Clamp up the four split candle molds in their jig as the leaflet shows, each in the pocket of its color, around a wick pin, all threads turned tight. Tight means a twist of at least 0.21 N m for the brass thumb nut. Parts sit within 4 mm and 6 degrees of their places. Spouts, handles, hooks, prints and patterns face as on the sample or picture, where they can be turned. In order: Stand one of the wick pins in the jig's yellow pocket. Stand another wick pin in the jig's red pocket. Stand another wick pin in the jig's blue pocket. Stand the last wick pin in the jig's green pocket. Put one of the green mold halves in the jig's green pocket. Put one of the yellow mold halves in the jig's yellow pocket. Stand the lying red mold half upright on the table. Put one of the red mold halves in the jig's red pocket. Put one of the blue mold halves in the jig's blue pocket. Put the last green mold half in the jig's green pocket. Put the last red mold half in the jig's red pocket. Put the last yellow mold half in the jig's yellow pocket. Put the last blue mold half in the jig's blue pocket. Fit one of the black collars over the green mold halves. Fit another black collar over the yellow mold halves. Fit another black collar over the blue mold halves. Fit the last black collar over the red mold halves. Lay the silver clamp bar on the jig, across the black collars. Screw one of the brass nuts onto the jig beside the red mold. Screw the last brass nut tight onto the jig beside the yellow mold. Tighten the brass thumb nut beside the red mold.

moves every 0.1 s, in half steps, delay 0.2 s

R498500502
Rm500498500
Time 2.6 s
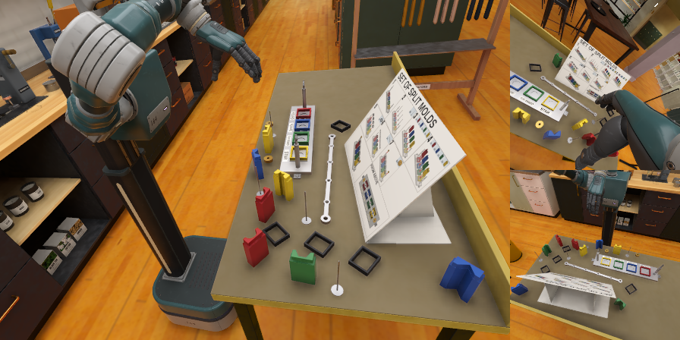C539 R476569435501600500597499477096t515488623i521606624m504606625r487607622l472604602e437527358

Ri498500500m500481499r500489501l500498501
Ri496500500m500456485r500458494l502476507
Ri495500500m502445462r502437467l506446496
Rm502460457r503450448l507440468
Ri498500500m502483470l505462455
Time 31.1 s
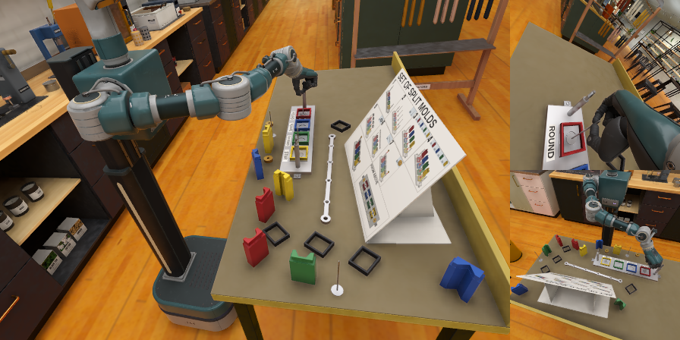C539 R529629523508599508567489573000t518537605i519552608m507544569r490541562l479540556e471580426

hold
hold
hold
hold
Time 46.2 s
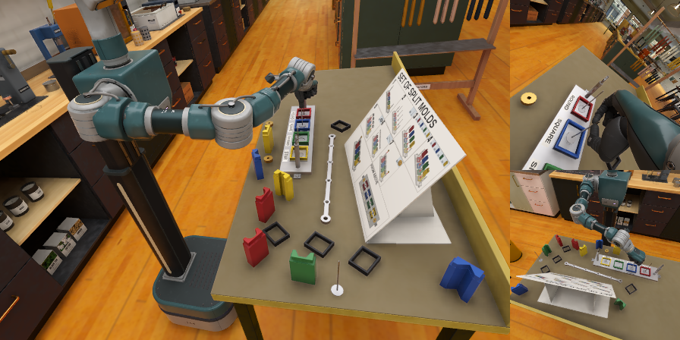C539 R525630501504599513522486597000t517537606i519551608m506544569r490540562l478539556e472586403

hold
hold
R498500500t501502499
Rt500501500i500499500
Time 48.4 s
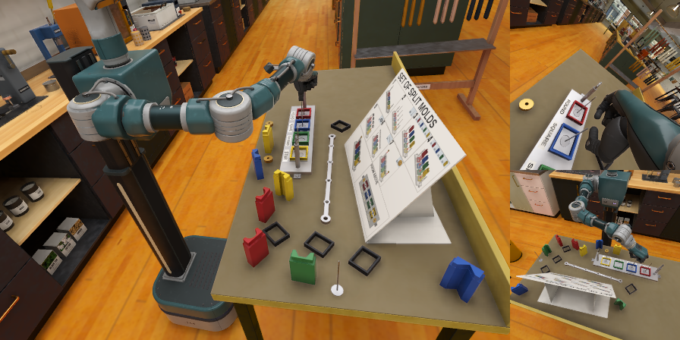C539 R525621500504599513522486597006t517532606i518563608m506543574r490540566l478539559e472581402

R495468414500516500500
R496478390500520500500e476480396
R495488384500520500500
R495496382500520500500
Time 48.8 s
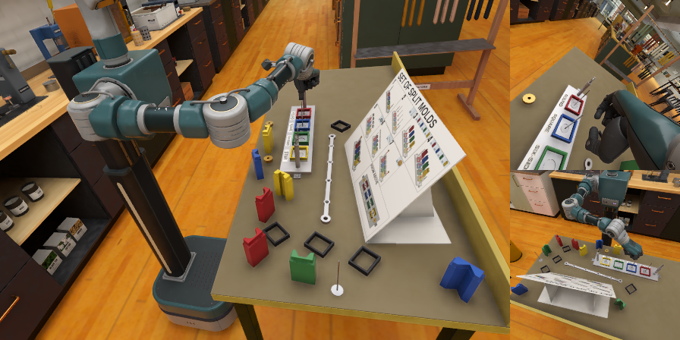C539 R525615485506599513531486594006t517532606i518563608m506543574r490540566l478539560e470577387

R495500384500520500500
R495502384498522500500e455496413
R495502384498522502500e452494419
R495500384500522502500e448496424
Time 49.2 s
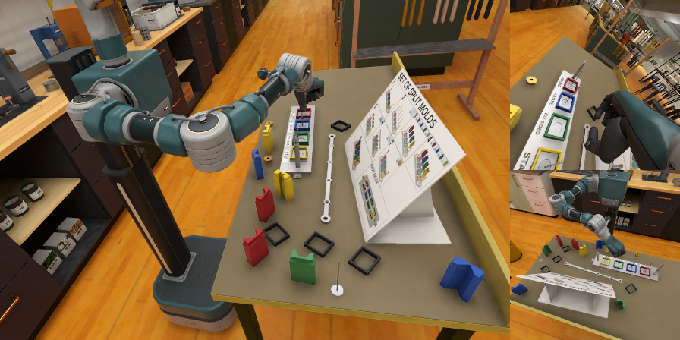C539 R524614461508599512545485588006t517532606i518563608m506543574r490540566l478539560e461576367

R497502384500520500500e444502428
R497504386500520500500e443502434
R497502386498520500500
R495502386498522500500
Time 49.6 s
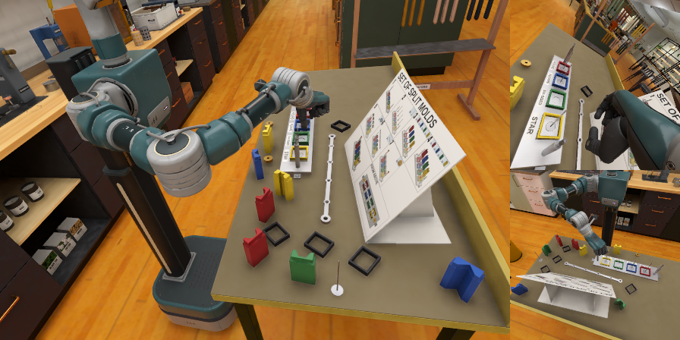C539 R524615434509599512559485580006t517532606i518563608m506543574r490540566l478539560e450575352

R495504384498522500500
R495502384500522500500
R497502386500520500500e441502458
R497502386500520500500e441496462
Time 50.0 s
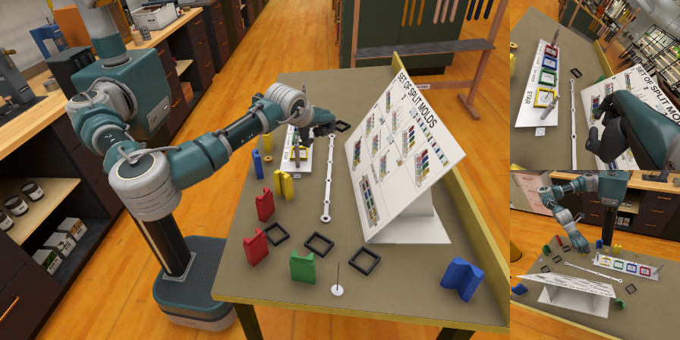C539 R524615413511599510569485571006t517532606i518563608m506543574r490540566l478539560e437576341

R497502386500520500500
R497500384500522502500
R495504386498522502500
R497502386498522500500
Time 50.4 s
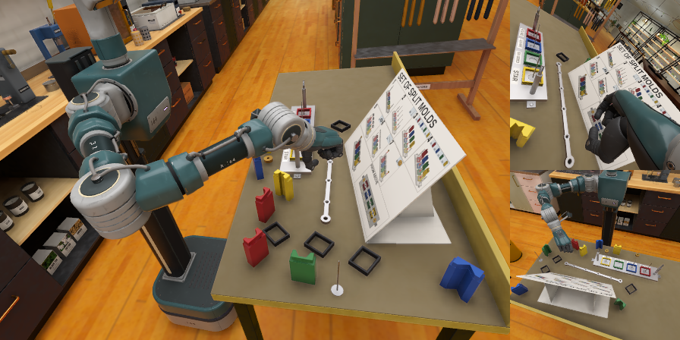C539 R524616389512599509578485561006t517532606i518563608m506543574r490540566l478539560e426576334

R495504386498520500500
R495502384500522500500e461498485
R495504384500522500500e469496488
R497506386500522500500
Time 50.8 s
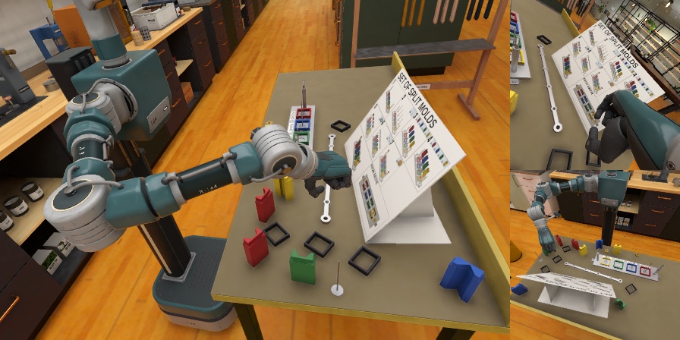C539 R524617365513599507586486548006t517532606i518563608m506543574r490540566l478539560e417577330

R497512388498520500500
R498520392498520500500
R496528402498518500500
R497534432500512500500
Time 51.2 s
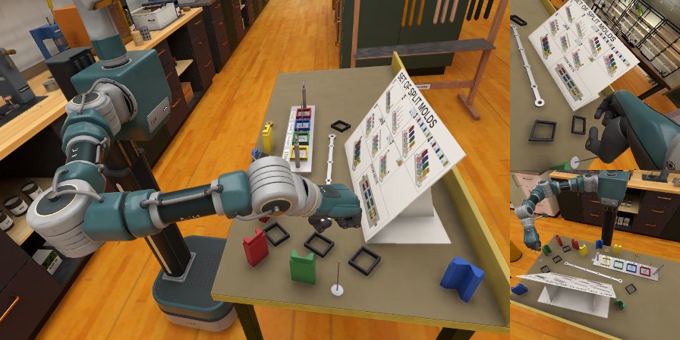C539 R524619342513599505593486535006t517532606i518563608m506543574r490540566l478539560e413578329

R497532464500508500500
R497520490
R498506500
hold
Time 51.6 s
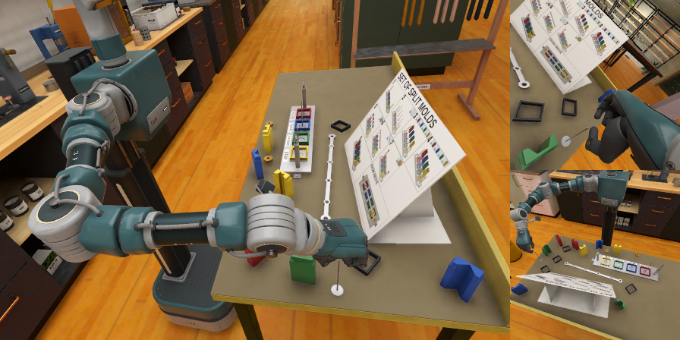C539 R524625332513599505595486529006t517532606i518563608m506543574r490540566l478539560e412580329

hold
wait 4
R498508504
R498520504
R498530504
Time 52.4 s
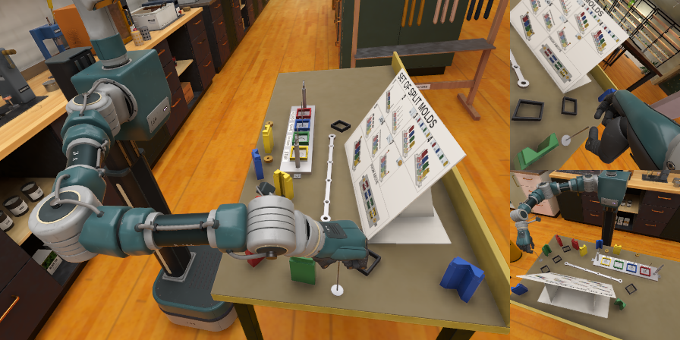C539 R524626332514599504595486529006t517532606i518563608m506543574r490540566l478539560e412580329

R498532504e504506502
R498530504
R498524504
R498512504
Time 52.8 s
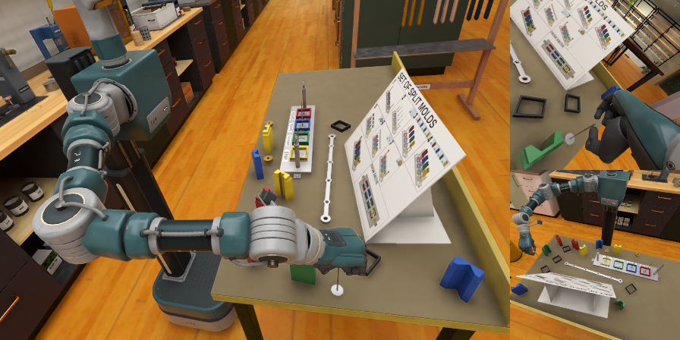C539 R524632332513599504595486529006t517532606i518563608m506543574r490540566l478539560e413581329

hold
R498498502
hold
hold
Rt500505500i500494499
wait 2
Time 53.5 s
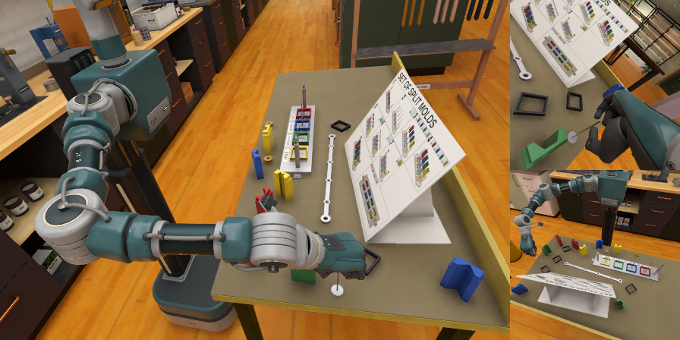C539 R524634332513599504595486529006t517532606i518563608m506543574r490540566l478539560e413582329

Ri500495500
Ri500495500
Rt500501500
Rt500502500i500496500
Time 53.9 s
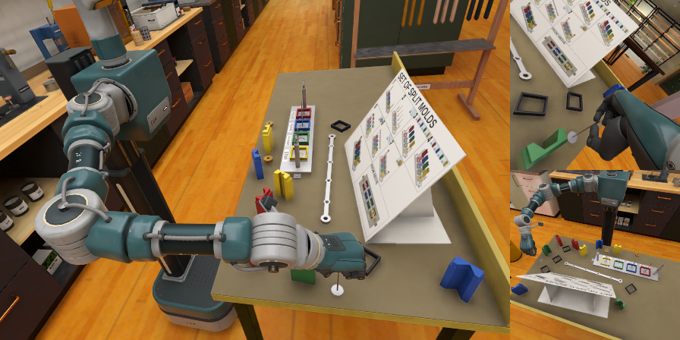C539 R524634332513599504595486529000t517537606i519556608m506543574r490540566l478539560e413582329

Rt500503500
Rt500501499i500498499
Rm500500498r500500498l501500498
Rt501502499i501497498m500500497r500500497
R500496502l500500497
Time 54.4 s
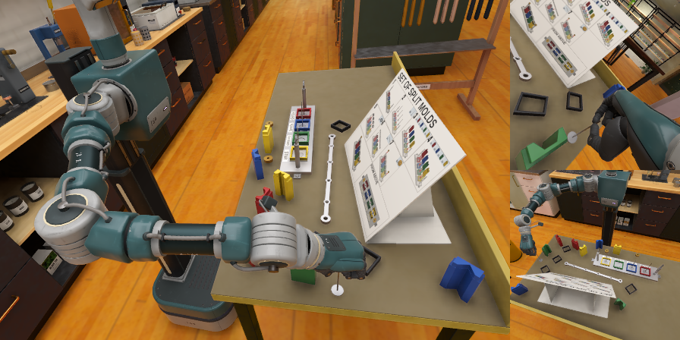C539 R524634332514599504595486529000t517537606i519553608m506543574r490540566l478539559e413582329

R498494502m500500498r500501498
R498486504
R499480508
R499470518500498500500
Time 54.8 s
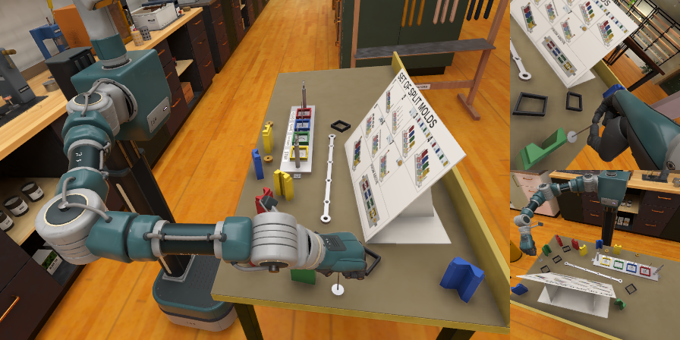C539 R524634332513599504595486529000t518537606i520552608m506543571r490541563l478539556e413582329

R498464530500496500500
R500460548500496500500
R501462566500494500500
R502470582500492500500
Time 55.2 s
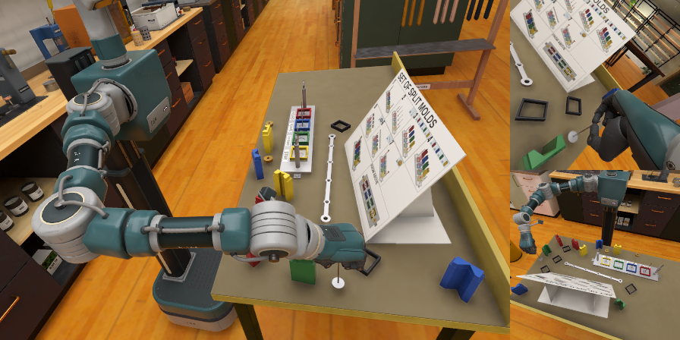C539 R524628336514599505594486530000t518537606i520552608m506543570r490541562l478539556e412580329

R503476592500490500500e512488503
R504484598500490500500
R504486600500488500500
R502490602500488500500
